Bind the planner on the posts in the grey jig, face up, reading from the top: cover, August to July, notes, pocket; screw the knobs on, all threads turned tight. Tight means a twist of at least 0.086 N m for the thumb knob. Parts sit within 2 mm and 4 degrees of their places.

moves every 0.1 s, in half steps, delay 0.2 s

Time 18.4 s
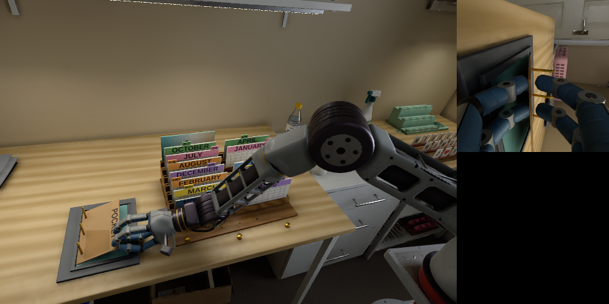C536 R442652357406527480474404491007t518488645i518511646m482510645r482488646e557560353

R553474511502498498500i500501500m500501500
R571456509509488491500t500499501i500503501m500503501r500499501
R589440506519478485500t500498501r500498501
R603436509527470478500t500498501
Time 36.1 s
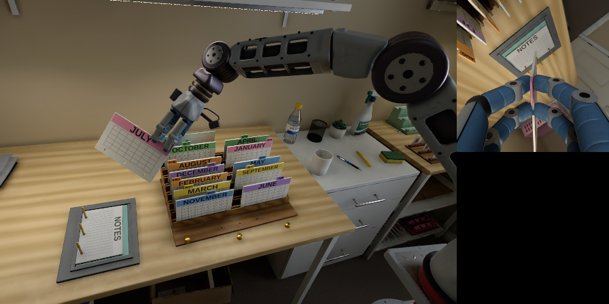C536 R462600387439572467484447417000t518494646i518506646m482506646r482494646e581530364

R449568421453536523500
R453572427457538519500
R457580433459538515500
R460586437457538511500
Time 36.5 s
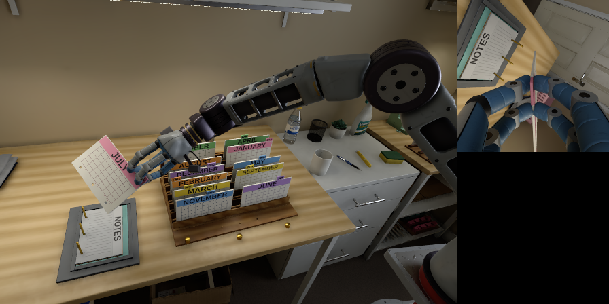C536 R450613370419547464477420445000t518494646i518506646m482506646r482494646e574534359

R464594448456540509500
R471592460460538509500
R483578479470530506500
R494556494480520505500
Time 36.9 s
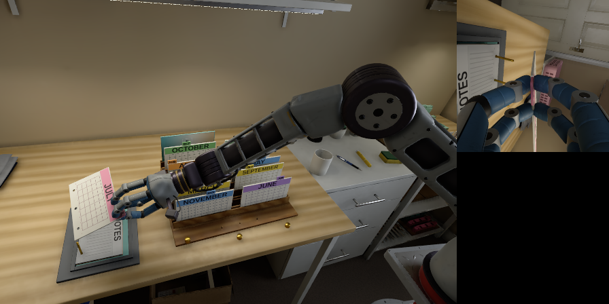C536 R441633358407530478473405484000t518494646i518506646m482506646r482494646e564546353

R500530500490512503500
hold
hold
R500502500
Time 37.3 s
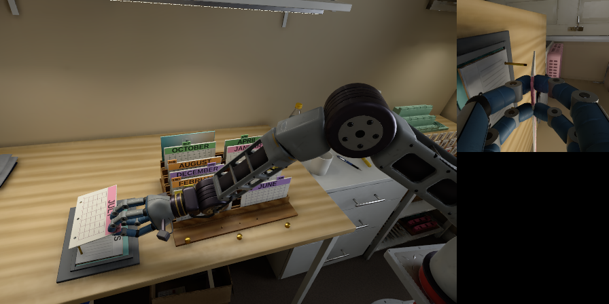C536 R440638358405527483474404492000t518494645i518506646m482506646r482494646e561551351

hold
hold
R502506500
R502510500500498502500
R502514500
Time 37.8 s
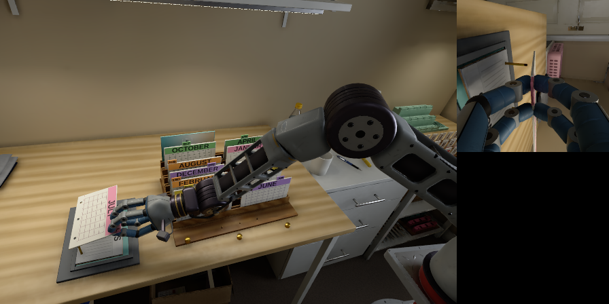C536 R440639358405528483473404492000t518494645i518506646m482506646r482494646e561551351

R500514500
R500514500
R500514500
R500514500
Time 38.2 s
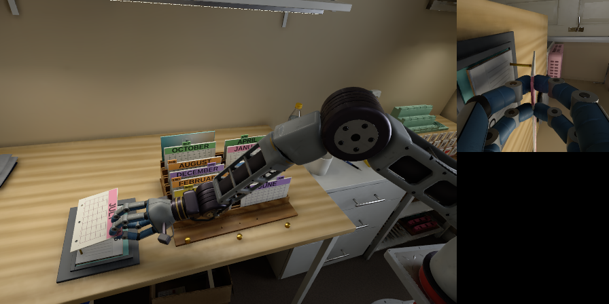C536 R441642358405527482474404492000t518494645i518506646m482506646r482494646e559554352

R500514500
R500516500
R500516500
hold
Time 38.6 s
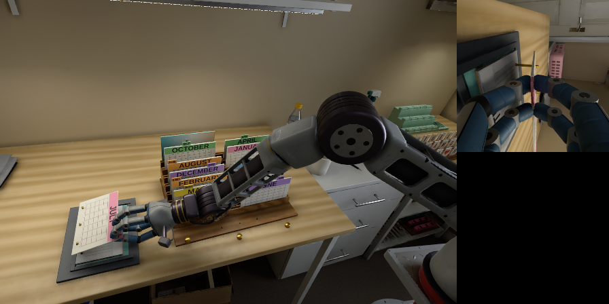C536 R441646358405527482474404492000t518494645i518506646m482506646r482494646e558556352

hold
R500500500
hold
R500504500
R500518500
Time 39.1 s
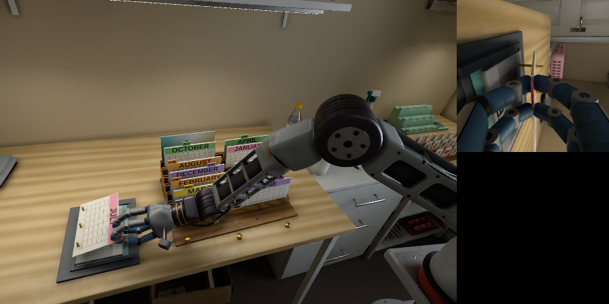C536 R441646358405527482474404492000t518494645i518506646m482506646r482494646e558557352

R500532500t500522487i500468479m500469480r500531480
R500526500t500508497i500488495m500488495r500512495
Rt500499500i500499500m500499500r500501500
Ri500500499m500500499r500500499
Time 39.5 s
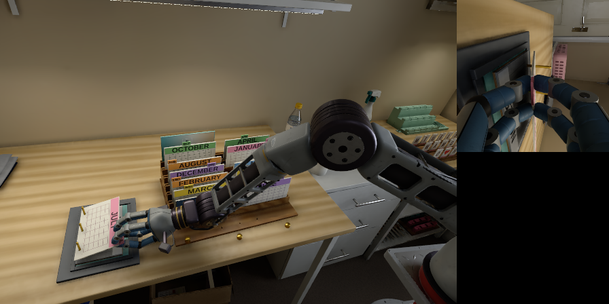C536 R441651358405527482474404492000t518494646i518507646m482506646r482493646e557560353

Rt500500499i500500499m500500499r500500499
Rt500500499i500500499m500500499r500500499
Rt500498499i500502499m500502499r500498499
Rt500495500i500505500m500505500r500495500
Rt500494500i500505500m500505500r500494500
